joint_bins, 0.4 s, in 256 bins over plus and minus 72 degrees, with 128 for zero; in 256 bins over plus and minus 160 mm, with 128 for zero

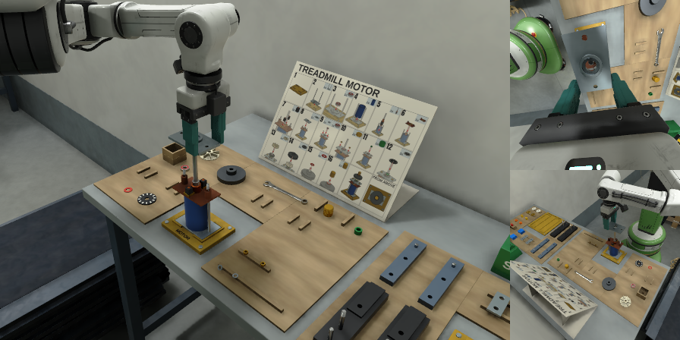R joints -58 77 91 132 -80 -98 17, 621 -32 244, 0 0 -100, 100 0 0, 59. Torso joints 519. Base. Camera 112 -620 686, 63 56 -55, 68 -73 3

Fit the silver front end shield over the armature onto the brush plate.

128 127 130 128 130 129 128 132 128 128 128 128
